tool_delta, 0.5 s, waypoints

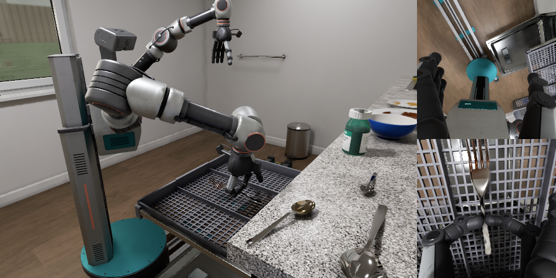R 85 433 710, -4 99 16, 63 -10 77, 0, tips 0 -13 128, 23 92 137, 0 5 130, -23 92 137. L 69 84 1309, 0 100 0, 35 0 -94, 126, tips 0 76 145, 23 -74 147, 0 -74 147, -23 -74 147. Base. Camera 1244, -1 34 94, 100 2 0

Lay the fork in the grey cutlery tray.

R495496537500500500499t500502499i500500500m500497498r500500500 L500500500 B500500500
